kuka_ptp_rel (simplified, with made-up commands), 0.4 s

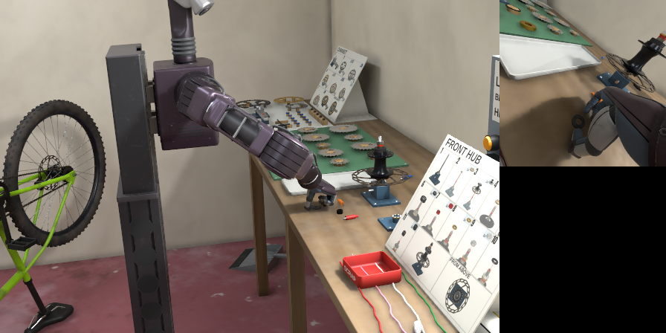R joints 63 59 -102 128 23 -45 75, 381 -98 -1, -9 19 -98, 92 39 0, 19, tips 14 17 91, 14 62 92, 5 37 59, -8 34 51, -18 34 46. Torso joints 662. Base. Camera -22 -1746 673, 12 94 -30, 99 -15 -6

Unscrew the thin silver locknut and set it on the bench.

PTP_REL {A1 2.40, A2 1.13, A3 0.64, A4 2.63, A5 3.22, A6 -1.77, A7 -1.09}
GRIP(19.2)
SET_middle({middle_x 0.0, middle_y -0.1, middle_z 1.3})
SET_ring({ring_x 0.1, ring_y -0.4, ring_z 1.4})
SET_little({little_x -0.1, little_y 0.7, little_z 1.1})
